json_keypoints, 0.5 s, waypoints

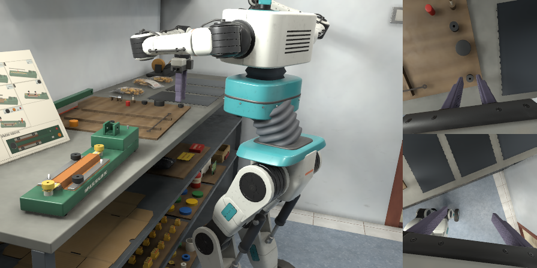R 360 -399 198, 0 0 -100, -13 -99 0, 128. L 442 -21 51, 0 0 -100, 38 -92 0, 37. Base. Camera -666 1231 428, 59 -75 -30, -77 -63 5
{"right": {"points": [359.6, -399.1, 317.9, 369.2, -325.9, 197.8, 350.5, -472.8, 198.1]}, "left": {"points": [441.4, -21.1, 170.9, 452.9, -47.5, 51.0, 431.0, 5.4, 50.9]}, "base": [0.0, 0.0, 0.000]}

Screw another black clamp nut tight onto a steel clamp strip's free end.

{"right": {"points": [359.8, -399.4, 318.0, 369.3, -326.2, 197.9, 350.6, -473.0, 198.1]}, "left": {"points": [436.9, -22.0, 149.0, 448.5, -48.7, 29.1, 426.5, 4.3, 28.9]}}
